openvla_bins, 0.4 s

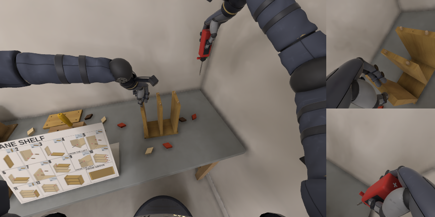R 198 -290 528, 0 68 73, -25 -71 66, 34, tips 25 29 122, 23 79 125, 4 78 125, -12 65 120, -27 73 109. L -96 -31 561, -3 75 66, -26 63 -73, 17, tips 13 -30 124, 24 -62 125, 6 -62 125, -10 -40 66, -21 -39 59. Base. Head 0 47. Camera 672, 0 -68 -73

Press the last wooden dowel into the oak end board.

128 128 128 128 128 128 51 128 128 128 128 128 128 128 128 128 128 128 128 128 128 128 128 131 132 128 128 128 36 131 127 128 128 128 128 128 128 128 128 128 128 128 128 128 128 128 128 128 128
